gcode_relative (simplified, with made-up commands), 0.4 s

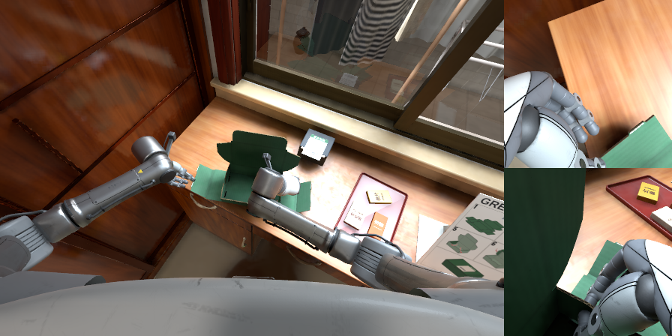R 534 -97 36, 38 20 -90, 7 -98 -18, 0, tips 18 42 121, 20 56 122, 7 48 68, -11 46 60. L 530 261 65, -1 -64 -77, -24 -75 62, 26, tips 15 -30 134, 25 -72 136, 7 -72 135, -11 -72 131. Base. Head 2 58. Camera 122 5 815, 53 2 -85, 4 -100 0

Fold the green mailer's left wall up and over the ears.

T1 G91 G1 X0.0 Y-0.4 Z-0.1 A0.0 B0.0 C0.0 S0.2
T2 G91 G1 X-3.3 Y-25.3 Z-12.8 A4.4 B-1.0 C0.5 S14.8
T2 M100 (thumb) 0.9 -6.3 -0.1
T2 M100 (index) -0.2 5.8 0.4
T2 M100 (middle) 0.0 5.1 -0.1
T2 M100 (ring) 0.0 5.0 0.0
